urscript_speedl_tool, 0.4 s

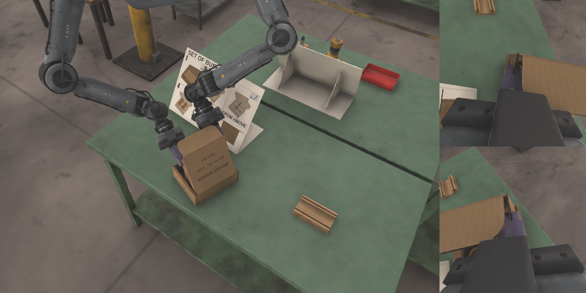R -129 933 678, 46 48 -75, -86 4 -51, 2. L 13 932 773, 47 58 -67, -81 -2 -58, 2. Base. Camera 1093, 0 78 63, 100 -1 0

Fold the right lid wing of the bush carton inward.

speedl(in_tool([-0.015, 0.002, -0.007, 0.01, 0.13, 0.01]), a=5) # right
rq_move(255) # right
speedl(in_tool([-0.014, -0.001, -0.001, -0.02, 0.12, 0.00]), a=5) # left
rq_move(255) # left
set_base([0.000, 0.000, 0.000])
